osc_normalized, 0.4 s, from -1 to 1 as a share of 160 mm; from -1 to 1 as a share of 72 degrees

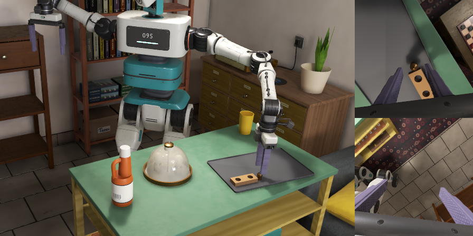R 279 -424 375, 0 0 -100, 0 -100 0, 128. L 474 576 61, 0 0 -100, 95 32 0, 54. Base. Camera 1951 534 914, -89 -19 -42, -23 97 5

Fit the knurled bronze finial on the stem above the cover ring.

[0.000, 0.000, 0.000, 0.000, 0.000, 0.000, -1.00, -0.001, 0.002, -0.046, 0.000, 0.000, 0.000, 0.15, 0.000, 0.000, 0.000]
